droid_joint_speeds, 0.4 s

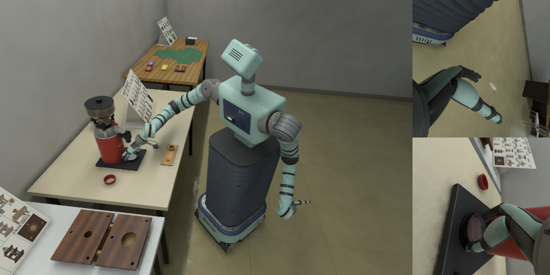R joints 29 50 -25 102 39 -84 49, 552 -359 754, 6 -41 -91, 99 10 2, 64, tips 13 3 105, 17 81 107, 4 79 105. L joints -26 -1 22 84 29 -132 -24, -130 396 583, -89 44 7, 31 49 82, 81, tips 13 10 103, 18 -89 104, 3 -90 105. Torso joints 187. Base. Camera 837 597 1633, -52 -59 -62, -77 63 5

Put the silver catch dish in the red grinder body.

[0.00, 0.00, 0.00, 0.00, 0.00, 0.00, 0.00, 0.17, -0.002, -0.043, 0.000, -0.001, 0.018, -0.003, 0.000, 0.024, 0.002, 0.00, 0.00, 0.00, 0.00, 0.00, 0.00, 0.00, 0.00, 0.000, 0.000, 0.000, 0.000, 0.000, 0.000, 0.000, 0.000, 0.000, 0.000, 0.000, 0.000, 0.000]
